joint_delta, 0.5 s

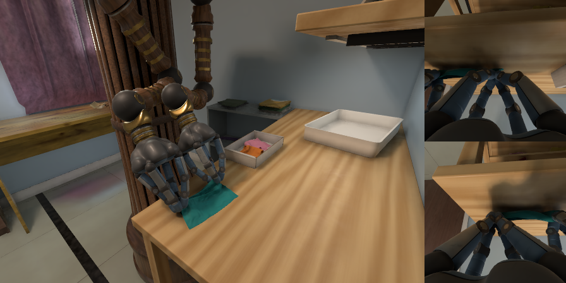R joints -98 40 145 126 7 -72 -104, 482 -308 837, 57 0 -82, 59 70 40, 4, tips 0 -10 184, 9 0 183, -3 13 182, -9 1 183. L joints -68 2 9 102 -29 -84 11, 485 -158 838, 57 -1 -82, -58 71 -40, 2, tips 0 10 180, 12 2 180, -2 -11 180, -11 -1 180. Torso joints 482. Base. Camera 825 -540 1178, -62 68 -40, 75 66 -4

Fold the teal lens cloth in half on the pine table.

R486505521505515506491496t500523489i473499485m503474484r528499485 L495494494503496497509498t500484490i479498487m501521487r521501487 B500500500
